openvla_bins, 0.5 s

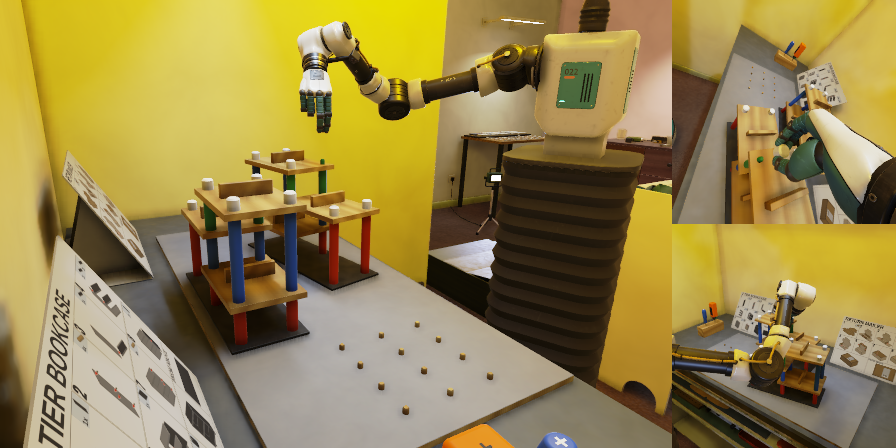R -33 -240 1111, -1 96 29, 9 29 -95, 13, tips 16 32 124, 23 60 125, 6 60 125, -10 40 65, -21 39 59. Base. Camera 450, 1 -96 -30

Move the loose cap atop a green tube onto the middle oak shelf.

127 124 126 129 134 110 0 128 134 125 127 124 127 128 124 126 128 128 125 128 128 126 128 128 128
